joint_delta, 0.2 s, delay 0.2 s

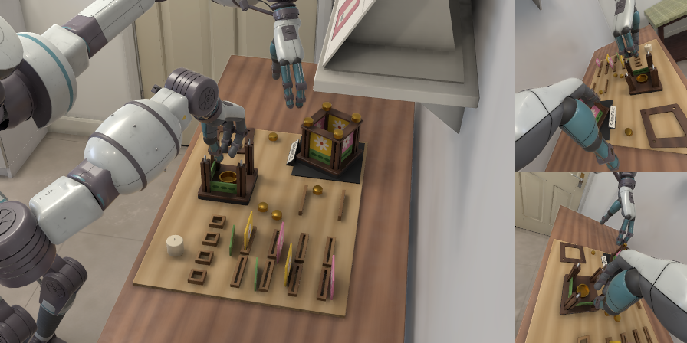R joints 134 17 -78 97 99 -67 2, 651 220 152, -1 -1 -100, 17 99 -1, 12, tips 21 41 153, 34 74 154, 9 74 154. L joints 24 102 25 98 125 -68 -33, 653 514 166, 0 -2 -100, -72 70 -1, 119, tips 21 14 152, 30 -130 154, 6 -130 154. Torso joints 284. Base. Camera 1351 -858 1114, -39 68 -62, 87 49 0

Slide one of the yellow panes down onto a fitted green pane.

R540528466532416517695504t500498500i500502500m500503500 L499501500500500500500500 B500500500
